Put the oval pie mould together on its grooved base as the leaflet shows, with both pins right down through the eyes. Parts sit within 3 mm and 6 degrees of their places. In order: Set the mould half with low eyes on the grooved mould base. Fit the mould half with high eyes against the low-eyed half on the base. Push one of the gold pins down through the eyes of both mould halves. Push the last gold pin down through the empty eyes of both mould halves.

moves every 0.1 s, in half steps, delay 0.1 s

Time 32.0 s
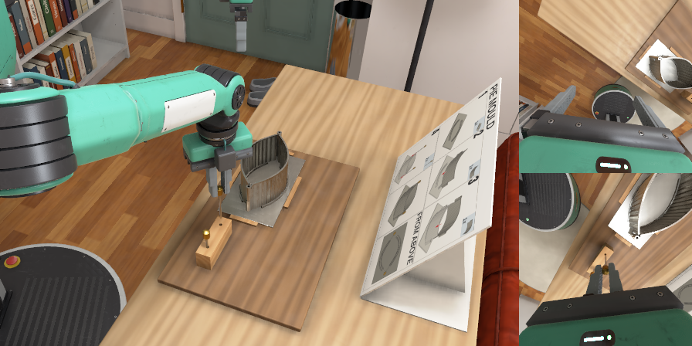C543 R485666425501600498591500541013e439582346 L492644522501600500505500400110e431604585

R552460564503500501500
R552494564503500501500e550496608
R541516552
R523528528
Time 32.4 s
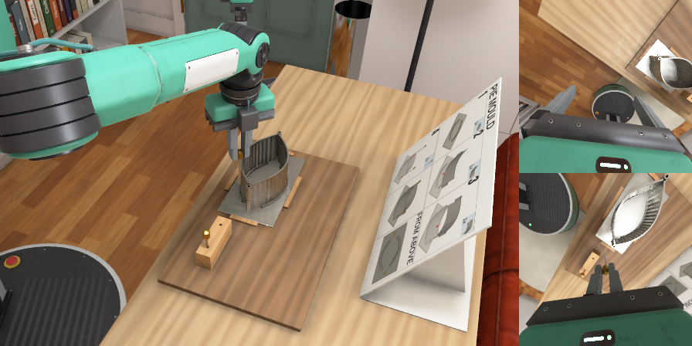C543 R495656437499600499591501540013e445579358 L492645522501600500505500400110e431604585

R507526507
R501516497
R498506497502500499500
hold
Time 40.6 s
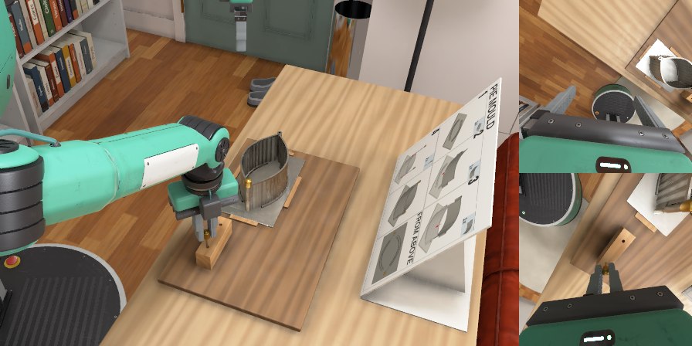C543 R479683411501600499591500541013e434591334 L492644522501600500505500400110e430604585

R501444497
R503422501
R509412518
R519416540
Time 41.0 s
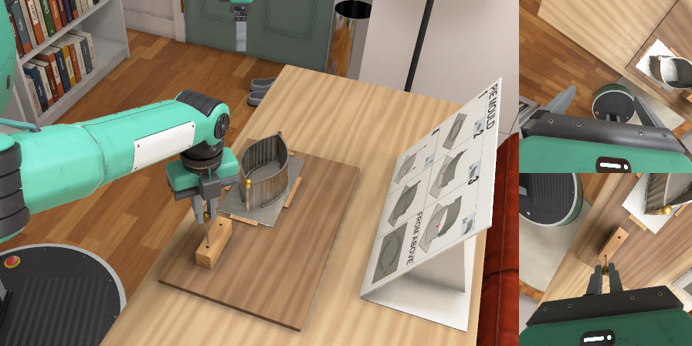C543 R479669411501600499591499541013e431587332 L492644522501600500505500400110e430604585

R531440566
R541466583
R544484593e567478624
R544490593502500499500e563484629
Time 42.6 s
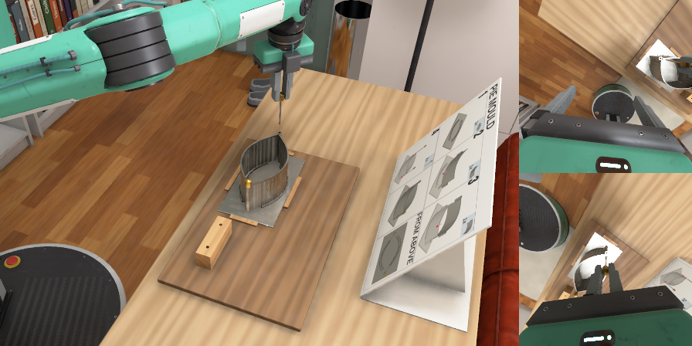C543 R514659485500600500591500541013e457590405 L492645522501600500505500400110e431604585

R499518496
hold
R498502497
hold
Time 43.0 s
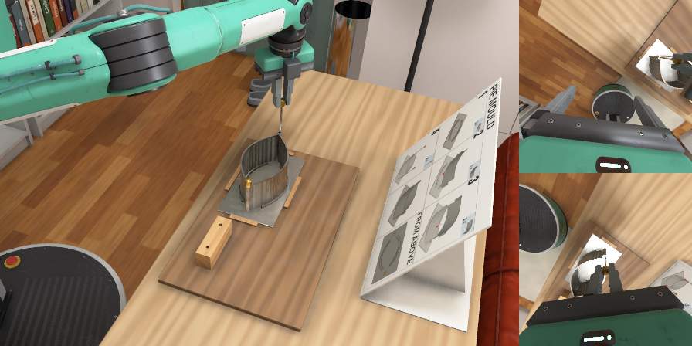C543 R515662485501600500591499541013e457593406 L492644522501600500504500400110e431604585

hold
R496504491501500502500
R497506488502500503500
R496510491502500503500
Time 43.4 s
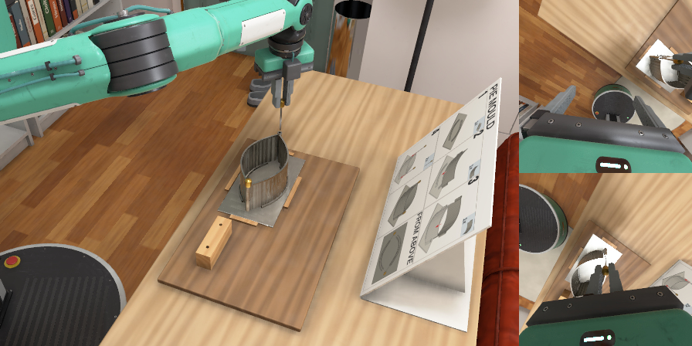C543 R515662484500600501591500541013e457593406 L492644522501600500505500400110e431604585

R497512495
R498512497
R498512497
R498512497
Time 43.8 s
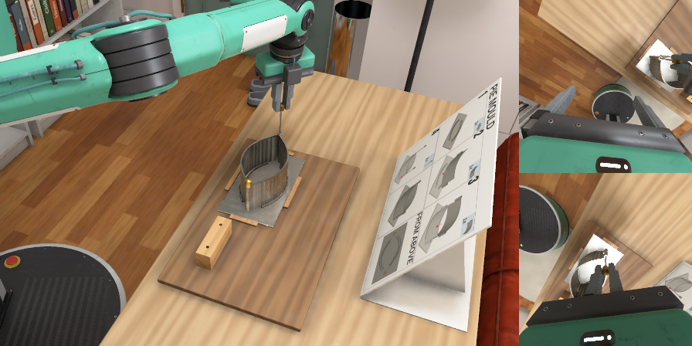C543 R515664484498600502591501541013e458595405 L492644522501600500505500400110e431604585

R498512497
R497512495
R497514495
R499514496
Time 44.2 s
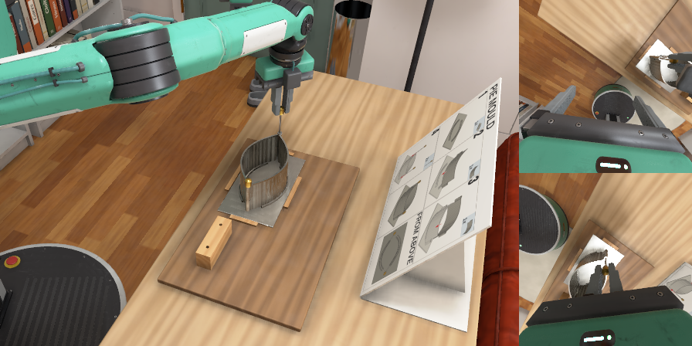C543 R515667484498600502591501541013e458596406 L492644522501600500505500400110e431604585

R499512496
R497512495
R497512495
R498512497
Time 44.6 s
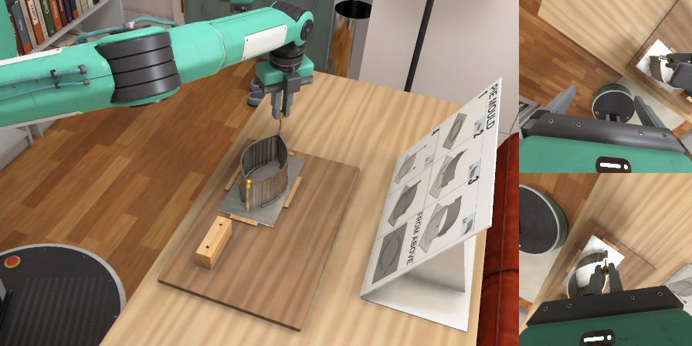C543 R515669484498600502591501541013e458597406 L492644522501600500505500400110e431604585

R498512497
R498512497
R498512497
R498512497
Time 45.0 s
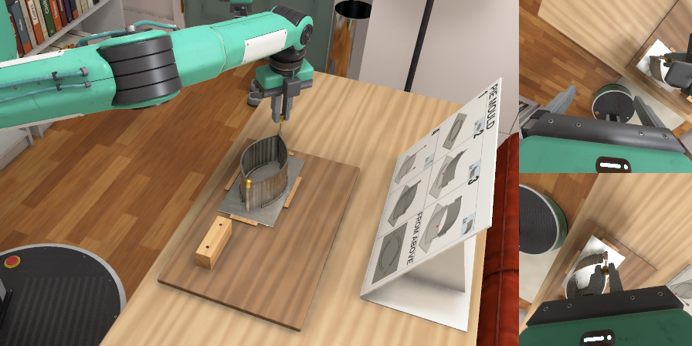C543 R515672484498600502591501541013e459599406 L492644522501600500505500400110e431604585

R497512495
R497512495
R497512495
R498512497
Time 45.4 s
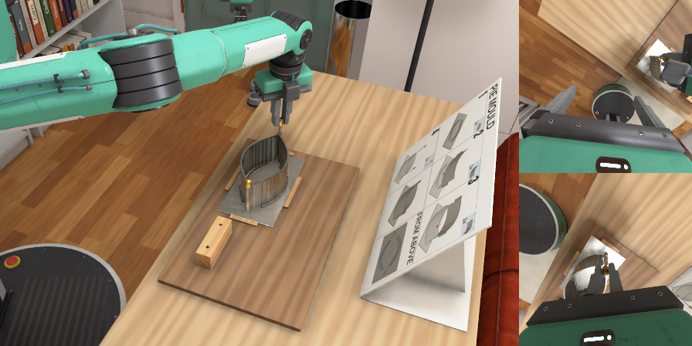C543 R515674484498600502591501541013e459600406 L492644522501600500505500400110e431604585

R498512497
R498514497
R497514495
R497512495
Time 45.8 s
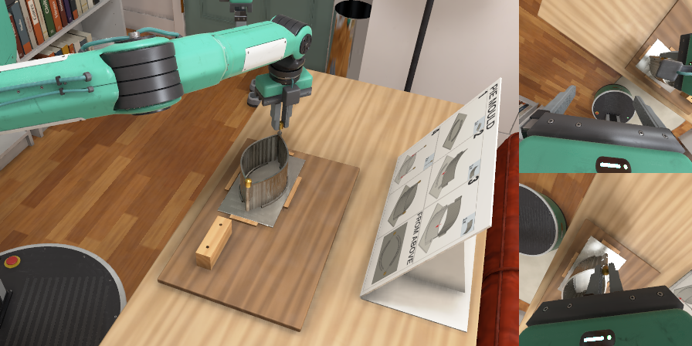C543 R515677484498600502591501541013e459601406 L492644522501600500505500400110e431604585

R498512497
R498512497
R498512497
hold
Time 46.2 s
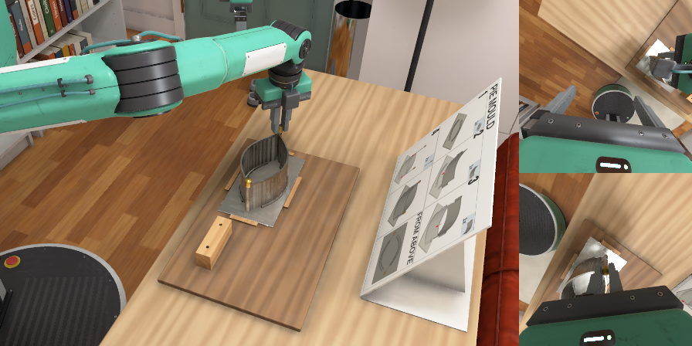C543 R515679484498600502591501541013e459603407 L492644522501600500505500400110e431604585

hold
R495500496
hold
hold
hold
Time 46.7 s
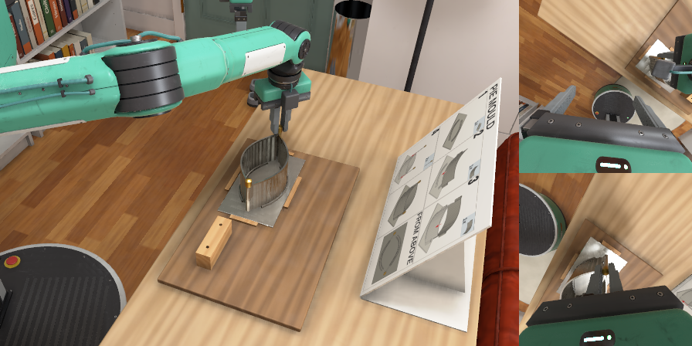C543 R514679484498600502591501541013e459603406 L492645522501600500505500400110e431604585

R498500497500500500523
hold
hold
hold
hold
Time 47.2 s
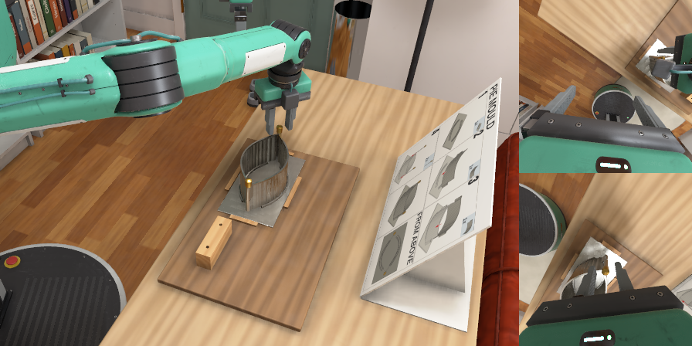C543 R515679484498600502591501541036e459603407 L492644522501600500505500400110e431604585

hold
R498494494
R498482494500500500540
R499458496500500500540
R497438495500500500540
R490422488500500500523
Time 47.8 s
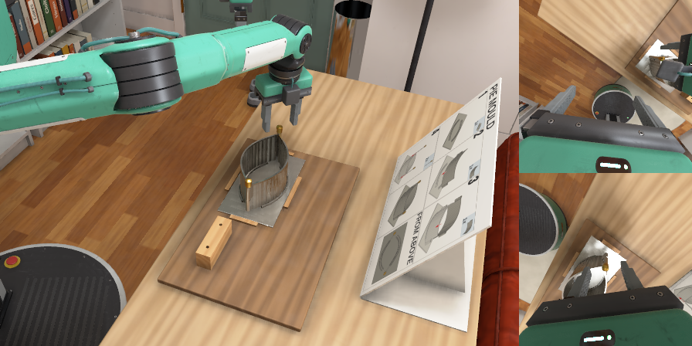C543 R515674484498600502591501541067e459600406 L492644522501600500505500400110e431604585

R483416478
R474420460
R463434448
R460450443
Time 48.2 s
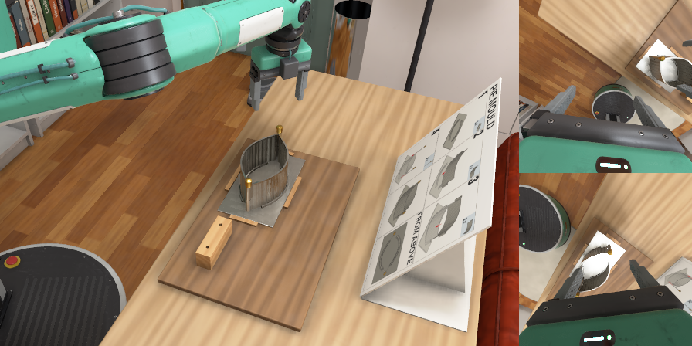C543 R511657480499600502591501541090e457589399 L492644522501600500505500400110e431604585

R460466447
R471478459
R482488473
R490496488
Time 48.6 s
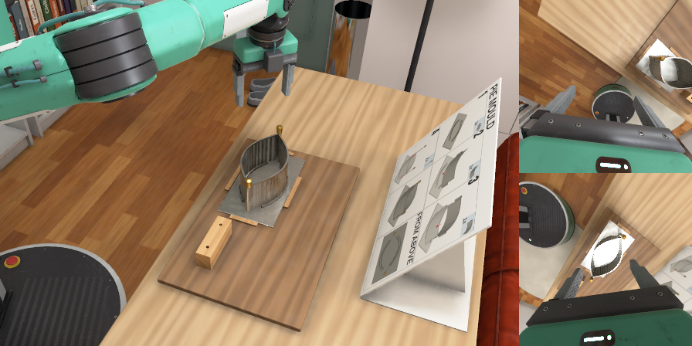C543 R504648470499600502591500541090e454582386 L492644522501600500505500400110e431604585

R497500495
hold
hold
hold
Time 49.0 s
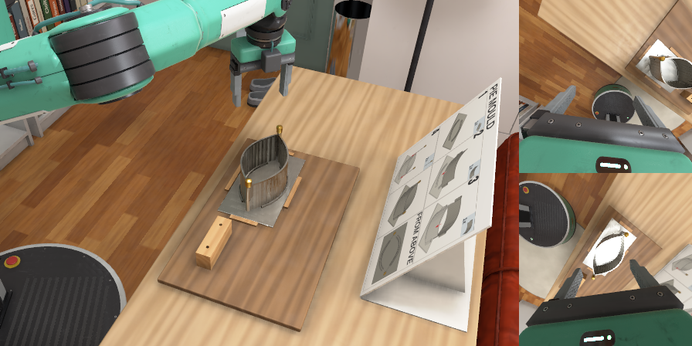C543 R503647469498600501591501541090e453581384 L492644522501600500505500400110e431604585

hold
hold
hold
hold
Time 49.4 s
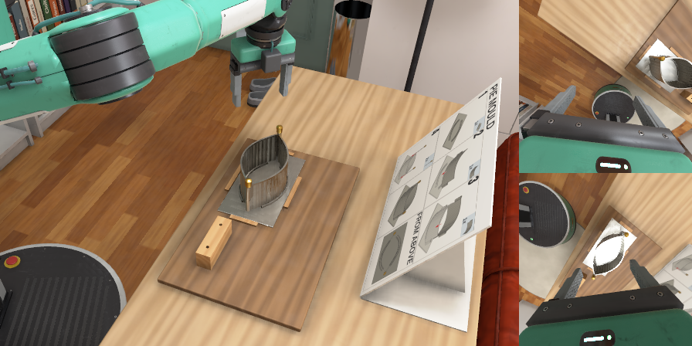C543 R503647468498600501591501541090e453581384 L492644522501600500505500400110e431604585

hold
hold
hold
hold
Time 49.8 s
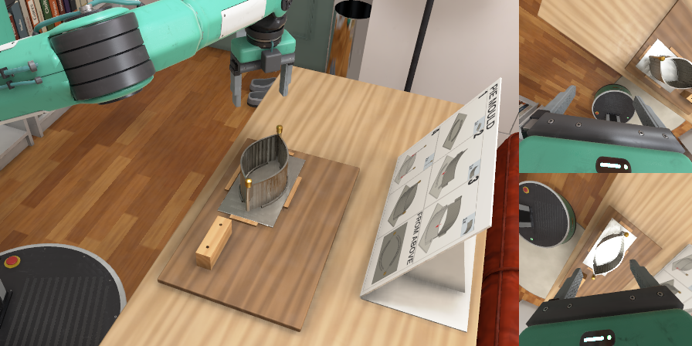C543 R503647468498600501591501541090e453581384 L492644522501600500505500400110e431604585

done
